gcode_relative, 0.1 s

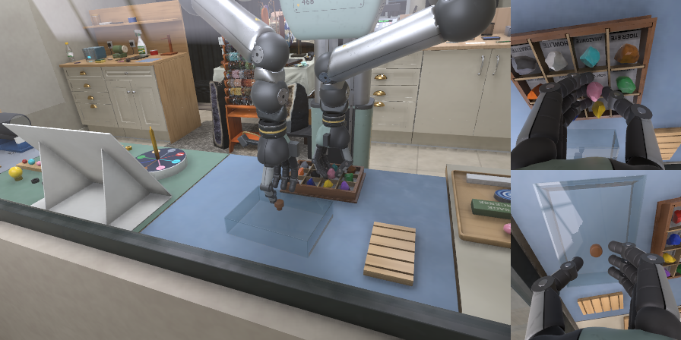R 540 -18 907, -6 -1 -100, -99 10 6, 38, tips 0 -29 145, 23 27 147, 0 27 147, -23 26 147. L 306 59 847, 0 -1 -100, 19 98 -1, 19, tips 0 17 145, 23 -12 145, 0 -19 147, -23 -12 145. Base. Camera 1168 245 1310, -80 -40 -45, -41 91 -9

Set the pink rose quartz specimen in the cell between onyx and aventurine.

T1 G91 G1 X-0.8 Y-0.1 Z-1.9 A0.0 B0.0 C0.0 S38.9
T2 G91 G1 X0.0 Y0.0 Z0.0 A0.0 B0.0 C0.0 S4.1
T2 M100 (thumb) 0.0 1.9 1.2
T2 M100 (middle) 0.0 -2.5 1.6
